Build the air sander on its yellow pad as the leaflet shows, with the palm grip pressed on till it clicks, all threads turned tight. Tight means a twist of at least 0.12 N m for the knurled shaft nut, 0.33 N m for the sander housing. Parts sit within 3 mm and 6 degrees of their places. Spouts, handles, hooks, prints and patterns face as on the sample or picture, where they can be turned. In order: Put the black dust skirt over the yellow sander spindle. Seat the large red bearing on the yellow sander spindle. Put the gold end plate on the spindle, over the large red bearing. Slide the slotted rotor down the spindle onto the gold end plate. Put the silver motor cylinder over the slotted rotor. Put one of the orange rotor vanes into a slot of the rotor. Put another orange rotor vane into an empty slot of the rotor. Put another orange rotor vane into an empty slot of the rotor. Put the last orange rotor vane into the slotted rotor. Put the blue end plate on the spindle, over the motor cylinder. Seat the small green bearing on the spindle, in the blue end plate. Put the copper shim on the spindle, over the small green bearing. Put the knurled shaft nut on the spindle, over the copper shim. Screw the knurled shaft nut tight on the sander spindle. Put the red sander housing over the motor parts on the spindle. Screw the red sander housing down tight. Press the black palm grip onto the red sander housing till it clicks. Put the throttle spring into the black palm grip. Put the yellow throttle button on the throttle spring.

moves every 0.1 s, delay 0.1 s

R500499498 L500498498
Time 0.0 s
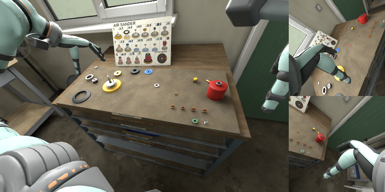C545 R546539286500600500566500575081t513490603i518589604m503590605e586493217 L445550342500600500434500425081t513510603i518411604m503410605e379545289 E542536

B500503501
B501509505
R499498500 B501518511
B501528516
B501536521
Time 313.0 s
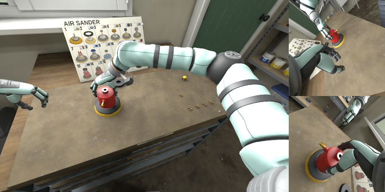C548 R468595335500600500400500492065t512502605i520579606m505579605e562546321 L415590312500600500414500449024t513479605i520442605m506443605e377559233 E479536

Rt502530497
R500498499500507500500
R501498499500521500500t502531497
R501499499500533500500
R501499499500542500500
R501499499500548500500
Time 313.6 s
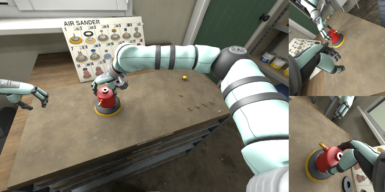C548 R468595335500600500402500521065t512501605i520578606m505578605e563541321 L415590312500600500414500449024t513479605i520442605m506443605e377559233 E479536

R500499499500550500500
R500499499500550500500
R500499499500550499500e461481495
R500499500500549499500
R501499500500549499500
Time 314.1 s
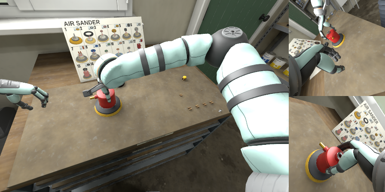C548 R467595335500600499459500591065t512501605i521578606m505579605e550530319 L415590312500600500414500449024t513479605i520442605m506443605e377559233 E479536

R501499500500550499500
R501499500500550499500
R501499500500545499500
R501499499500538499500
R501499499500527500500t505532497i498486501e473497485
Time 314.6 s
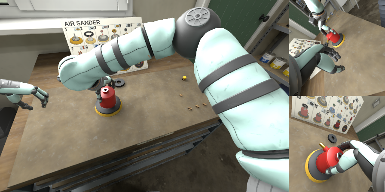C548 R468595336500600500547500588065t511501605i520578606m505578605e526522311 L415590312500600500414500449024t513479605i520442605m506443605e377559233 E479536

R501499499500512500500
hold
R502499499499501500500
hold
hold
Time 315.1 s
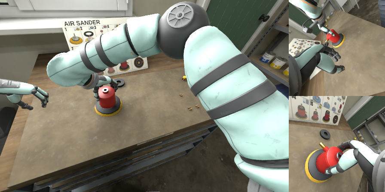C548 R467595335500600501567500574065t513501605i520578606m505578605e519521307 L415590312500600500414500449024t513479605i520442605m506443605e377559233 E479536

Rt501516500i499492501m500492500
Rt499500500i500499500m500499500
Rt500499500i500501500m500501500
Rt500499500i500502500m500501500
R501498499t500499500i500502500m500502500
Rt500498500i500502500m500503500
Rt500494500i500505500m500507500
hold
Ri500503500
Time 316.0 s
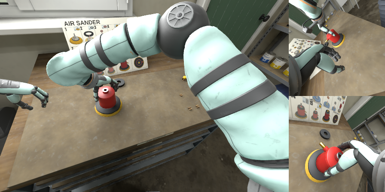C548 R468595335500600500567500574079t512494604i520585606m505585605e519520307 L415590312500600500414500449024t513479605i520442605m506443605e377559233 E479536

Ri500501500
hold
Ri500501500
R501497499500493500500t500499500
R501494499500481500500
R502491499500469500500
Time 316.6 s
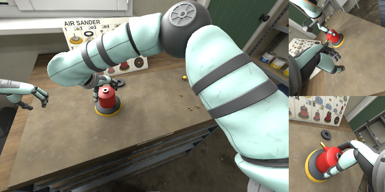C548 R467595335500600500561500580081t512492604i520586605m505587605e520520307 L415590312500600500414500449024t513479605i520442605m506443605e377559233 E479536

R502489500500457500500
R502489500500450500500
R502492499500448501500
R502495499499448501500
R502497499499449500500
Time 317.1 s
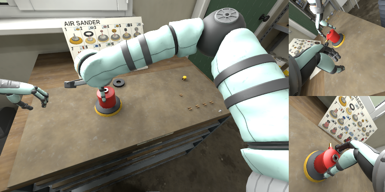C548 R467590335500600500478500598081t512491604i520586605m505587605e542523316 L415590312500600500414500449024t513479605i520442605m506443605e377559233 E479536

R502498500500448500500
R501499500500448501500e533523505
R501500500499448501500
R501500500499448501500
R501501500499448501500
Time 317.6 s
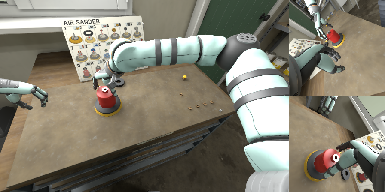C548 R468590335502600500406501534081t512491604i520586605m505587605e562535320 L415590312500600500414500449024t513479605i520442605m506443605e377558233 E479536

R501505499499448501500
R501509499500448501500
R500513499500448501500
R500514499500453500500
R500513498500463500500
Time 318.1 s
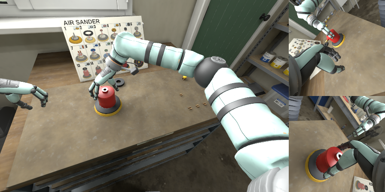C548 R468595335500600500419500441081t512491604i520586605m505587605e554551321 L415590312500600500414500449024t513479605i520442605m506443605e377558232 E479536

R501509498500476500500
R502503499501489500500
Rt500503501
Rt500504501m500499500
Rt500512503i500494502m500494501
Rt500526504i499487503m500487501
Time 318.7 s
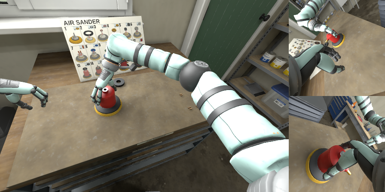C548 R468598335499600500441499419081t513490603i520588605m505587605e543555320 L415590312500600500414500449024t513479605i520442605m506443605e377558233 E479536

Rt501542500i499478503m500480499
Rt502548497i499474503m500480498
Rt502546496i499475503m500481498
Rm500480497
R501501498t502542495i498474502
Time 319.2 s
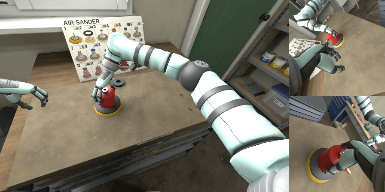C548 R468598335499600500441499419069t513501606i520584606m505579606e543555320 L415590312500600500414500449024t513479605i520442605m506443605e377558232 E479536

R501502499500506499500t502542496
R500504499500517499500e513499501
R500505499501527499500
R500508499501534499500
R500509499500538499500
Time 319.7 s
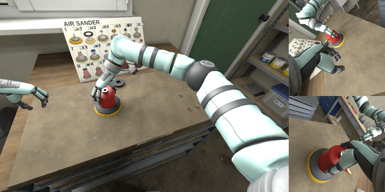C548 R467599335499600500424499435067t512500605i521581606m504579606e549555322 L414590312500600500414500449024t513479605i520442605m506443605e376559233 E479536

R500508500500539499500t503544495i498480502m501482498
R500508500500537499500
R499508500500532500500
R499508501500522500500
R499508500500511499500
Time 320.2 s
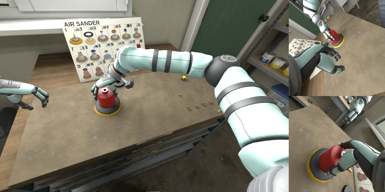C548 R467599336499600500400499495067t505502605i524582606m506579606e561549323 L414590313500600500414500449024t513479605i520442605m506443605e376559234 E479536

hold
hold
R500503501t507532499i496484502m499486499
R500500501t502511501i499495501m500495500
R500500501t500499500i500501500m500501500
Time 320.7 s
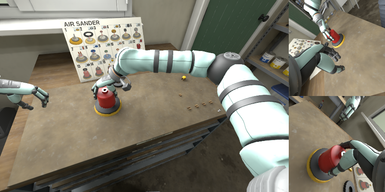C548 R467599335499600500400499502067t504502604i524582606m506580606e562547322 L414590313500600500414500449024t513479605i520442605m506443605e376559234 E479536

R500499500t500499500
Rt500500501i499501500m500502500
Rt500501501i499500500m500503500
Rt502498500i498500500m500507500
Rt506497500i496501500m499507500
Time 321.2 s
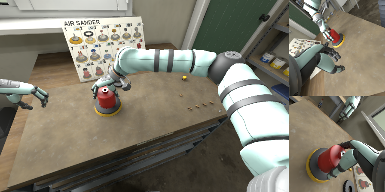C548 R468599335500600500400500504078t503494603i525587605m506582606e562546321 L415590312500600500414500449024t513479605i520442605m506443605e377559233 E479536

Rt509497500i495502499m499505499
Rt510497500i495501499
R501498499t507502501m500499499
R502493499t502510503i499497501m500498500
R502485500t500521503i500492502m500492501e498492500
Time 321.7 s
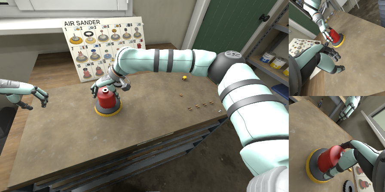C548 R468599335500600500400500504081t514490603i519588605m505588605e563546321 L415590312500600500414500449024t513479605i520442605m506443605e377559233 E479536

R502477500t499525502i500490502m500490501e499486499
R501474503500501500500t499516502i500493502m500494501
R503480514500503500500t498508500i500498500m500499500
R504490527500506500500t498502500i500502500m500502500
R507501540500510500500t499484498i501508498m500506499
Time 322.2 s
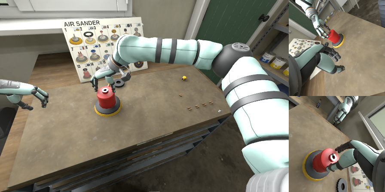C548 R468589338500600500400500506057t513509607i519578608m505580606e562540321 L414590312500600500414500449024t513479605i520442605m506443605e377559233 E479536

R509508548500513500500
R509513549500515500500
R509516547501515500500
R508522542501513500500
R506525534501511500500
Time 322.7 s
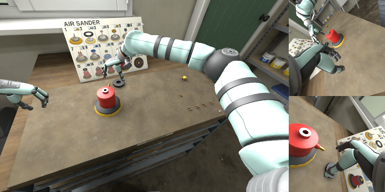C548 R472594363500600499405501530079t512494604i520585606m505586605e558545321 L415590312500600500414500449024t513479605i520442605m506443605e377559233 E479536

R504522521501508500500
R502515508502504500500
R502508501
hold
hold
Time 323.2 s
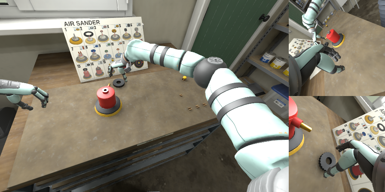C548 R474605374500600500409500541080t512493604i520585606m505586605e554552321 L415590312500600500414500449024t513479605i520442605m506443605e377559233 E479536

hold
hold
hold
R500498498
hold
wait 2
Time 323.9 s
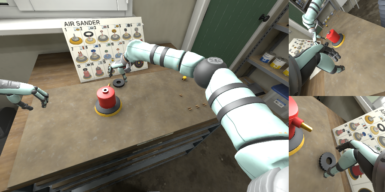C548 R473605374500600500409500541080t512493604i520585606m505586605e554552322 L415590312500600500414500449024t513479605i520442605m506443605e377559233 E479536

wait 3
R501506498
R501515498e495508500
R501517499
R501514499
R501508498
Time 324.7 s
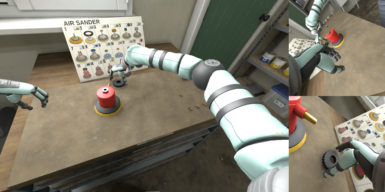C548 R474611373500600500409500541080t512493604i520585606m505586605e553554321 L415590312500600500414500449024t513479605i520442605m506443605e377559233 E479536

hold
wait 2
Rt500504500i500499500m500497500
Rt500509500i500493500m500492500
Rt500512500i500489500m500488500
Rt500511500i500490499m500488500
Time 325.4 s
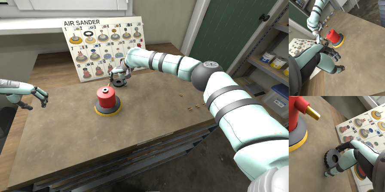C548 R474612373500600500409500541072t513498605i520582606m505582605e553555321 L415590312500600500414500449024t513479605i520442605m506443605e377559233 E479536

Rt500505500i500491499m500495500
Rt500504500i500502500m500499500
R501498499t500513500i499500501m500495500
Rt501521499i499495501m500491499
Rt501521498i499492500m500489498
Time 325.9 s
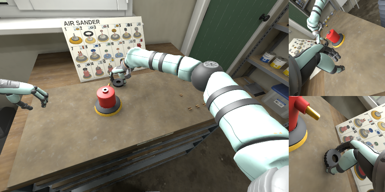C548 R474612373500600500409500541058t513505605i520575606m505576605e553555321 L415590312500600500414500449024t513479605i520442605m506443605e377559233 E479536

Rt501520498i499490500m500487498
hold
hold
R501492499
R501483498
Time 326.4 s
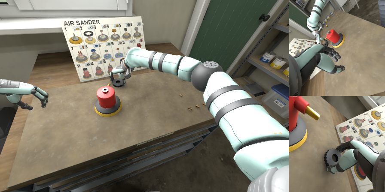C548 R474612373500600500409500541055t513507605i520574606m505575605e553555321 L415590312500600500414500449024t513479605i520442605m506443605e377559233 E479536

R500471496
R500461492
R499456483
R497456472e509471499
R495462463e510470497
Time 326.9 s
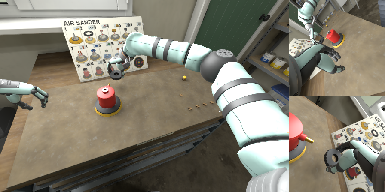C548 R473594368500600501409500541055t513507605i520574606m505575605e557546321 L415590312500600500414500449024t513479605i520442605m506443605e377559232 E479536

R494469457
R494478452t500520498
R494485450
R494493454
R495500461
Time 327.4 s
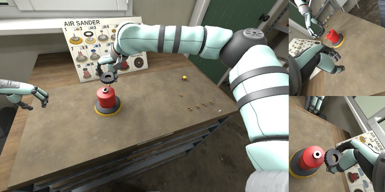C548 R469582344500600501409500541055t513507605i520574606m505575605e563531320 L415590312500600500414500449024t513479605i520442605m506443605e377559233 E479536

R497506474
R499508488
R500505496
hold
hold
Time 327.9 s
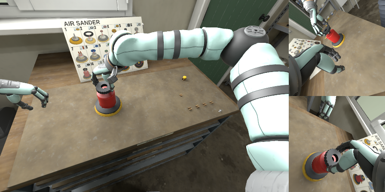C548 R468585335500600500409500541055t513507605i520574606m505575605e562530319 L415590312500600500414500449024t513479605i520442605m506443605e377559233 E479536

hold
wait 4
R501501499
R501503499
R501503499
R501502499
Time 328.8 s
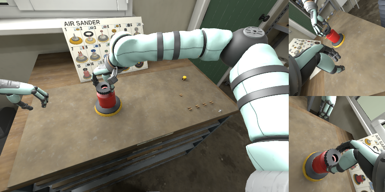C548 R468586335500600500409500541055t513507605i520574606m505575605e562531319 L415590312500600500414500449024t513479605i520442605m506443605e377559233 E479536

R501502499
R501502499
R501501499
hold
hold
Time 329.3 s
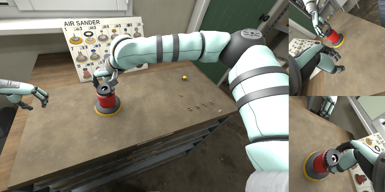C548 R468587335500600500409500541055t512507605i520574606m505575605e562532320 L415590312500600500414500449024t513479605i520442605m506443605e377559233 E479536

hold
R501500499
R501502499
R501503499t499520498i500492500
R501502499
hold
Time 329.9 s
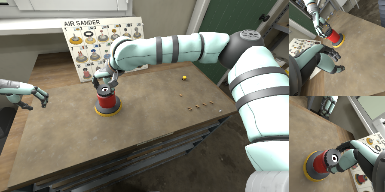C548 R468589335500600500409500541055t512507605i520574606m505575605e562532320 L415590312500600500414500449024t513479605i520442605m506443605e377559233 E479536

R501499499
Rt502520498
hold
Rt503527496i499488500m500485498
Rt504545485i498478497m500475494
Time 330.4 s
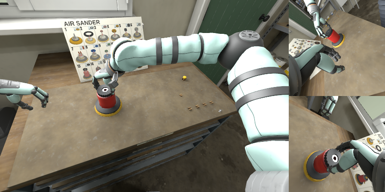C548 R468589335500600500409500541055t512507605i521574606m505575605e562533320 L415590312500600500414500449024t513479605i520442605m506443605e377559233 E479536

R501499499t507556473i497470494m499468490
R501502499t507556473i497470494
R501504499t508557471i497468493m500466489
R501507499
R500510499
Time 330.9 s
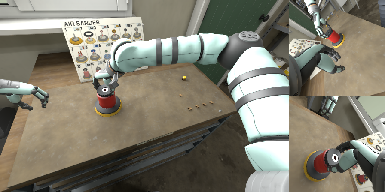C548 R468590335500600501409500541053t511509605i521573606m505575605e562533320 L415590312500600500414500449024t513479605i520442605m506443605e377559233 E479536

R500512498
R501513498t512556470i495470493m498469490
R501514498
hold
hold
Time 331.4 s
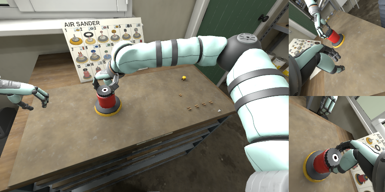C548 R467591336498600502409498542051t506510604i523572605m506574604e562535321 L414590313500600500414500449024t513479605i520442605m506443605e376559234 E479536

hold
R501509499t512551477i495473495m498472493
R501505499t511546483i496477497m499475495
R501501499t510539488i496481498m499479496
R501498499t509532493i497486499m499483498e498494499
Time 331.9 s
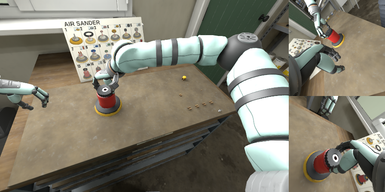C548 R468590336499600501409499541051t505509604i522572605m506574604e562534321 L414590313500600500414500449024t513479605i520442605m506443605e377559234 E479536

R501496498t507524496i497490500m499487499e498494499
R501495498t505516499i498494500m500491500
Rt503507500i499498500m501495500
Rt503501500i499501500m501498500
Rt501506500i500498500m501496500
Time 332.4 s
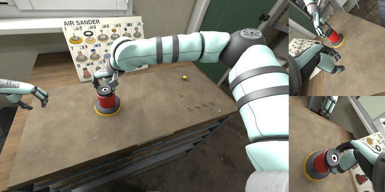C548 R468589335500600500409500541055t509507604i521574605m505575605e562532319 L415590312500600500414500449024t513479605i520442605m506443605e377559233 E479536

Rt500513499i500494500m501493499
R501497498t500521498i499490500m500489499
R501494498t500522497i499490500m500487498
R501491499
R501490499
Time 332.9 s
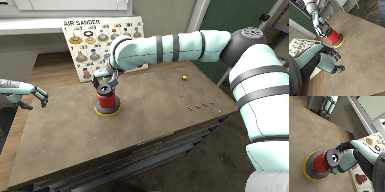C548 R468587335500600500409500541053t507508604i521573606m505575605e562531319 L415590312500600500414500449024t513479605i520442605m506443605e377559233 E479536

R501491499
R501494499
hold
hold
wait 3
Rt501521497
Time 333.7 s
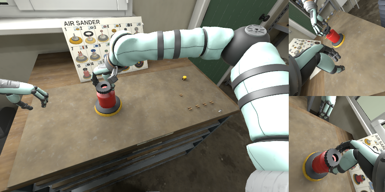C548 R468585335500600500409500541053t506508604i522573606m505575605e562530319 L415590312500600500414500449024t513479605i520442605m506443605e377559233 E479536

hold
hold
R501501499500500502500
R501503500501500504500
R502503500
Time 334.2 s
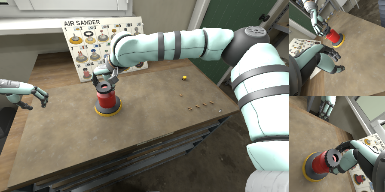C548 R468585335498600501409498541053t505509604i522573606m505575605e563530319 L415590312500600500414500449024t513479605i520442605m506443605e377559233 E479536

R502503499
R501503499
R500503499
hold
hold
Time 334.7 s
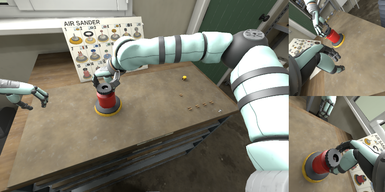C548 R468587335497600501409497541053t504509604i522573606m505575605e564532320 L415590312500600500414500449024t513479605i520442605m506443605e377559233 E479536

hold
hold
hold
R501499500
hold
R500500500t505520498i499491500
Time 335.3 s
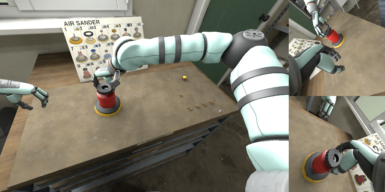C548 R468587336497600501409497541053t504509604i522573606m505575605e564532320 L415590312500600500414500449024t513479605i520442605m506443605e377559233 E479536

R499500499
hold
R500500497
R501500496
hold
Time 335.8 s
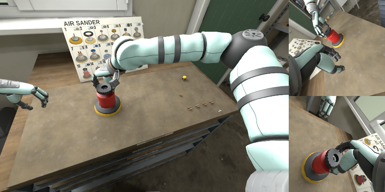C548 R467587335497600501409497541053t504508604i522573606m505575605e563532320 L415590312500600500414500449024t513479605i520442605m506443605e377559233 E479536

R502499498
R503498499
R503498500
R502498501
R501498501
